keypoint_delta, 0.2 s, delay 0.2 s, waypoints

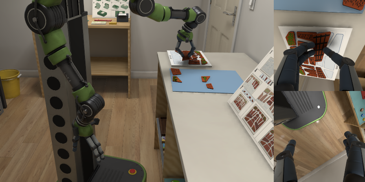R -199 696 857, 9 99 -12, 82 -14 -56, 126, tips 0 -75 146, 12 74 147, -12 74 147. L 293 465 1477, 14 99 7, -99 13 10, 21, tips 0 19 144, 12 -20 146, -12 -18 146. Base. Camera 1347, 0 43 90, 100 -1 0

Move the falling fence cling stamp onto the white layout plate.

R500500501501501499501499499i500500500m500500500 L518508517480498486450509480t500491497i500507498m500507498 B500500500
